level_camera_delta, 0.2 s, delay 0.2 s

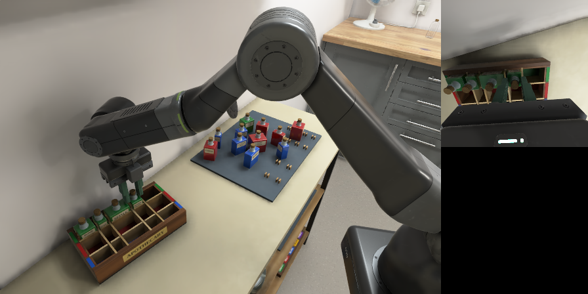R -203 552 514, 0 100 0, 71 0 70, 26. Base. Camera 638, 2 61 79, 100 -4 0

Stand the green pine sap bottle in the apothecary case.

R514465517500501500500 B500500500
